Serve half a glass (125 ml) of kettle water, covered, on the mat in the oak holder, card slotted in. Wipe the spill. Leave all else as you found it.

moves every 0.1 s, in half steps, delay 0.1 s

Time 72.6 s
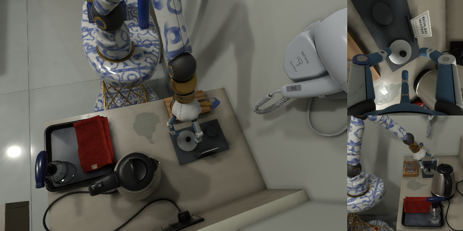C567 R534650294525587457447475419068t500458647i536521647m463521647e486545375

hold
hold
hold
R502504498t500506500i495497500m505497500
R503510494t500511500i490494500m510495500
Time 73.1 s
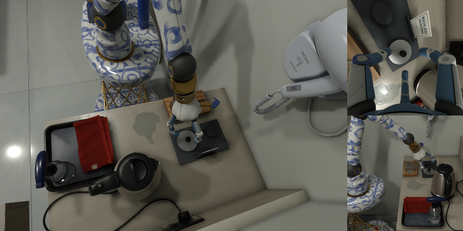C567 R534650293525587457447475419068t500458647i536521647m463521647e486545375

R505520489t500512500i490494500m510494500
R506526485t500512500i489494500m510494500
R508530483t500512500i489494500m510494500
R508530483t500512500i489494500m511494500
R504522487i490494500m511494500
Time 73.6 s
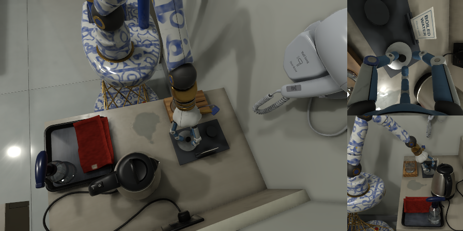C567 R536657290525587457447475419032t500477647i521512647m478512647e490548370

R503514494t500505500i495497500m505497500
R502506498t500501499i498499499m501499499
Rt500504498i496498497m504497497
Rt500506497i494496496m507494496
hold
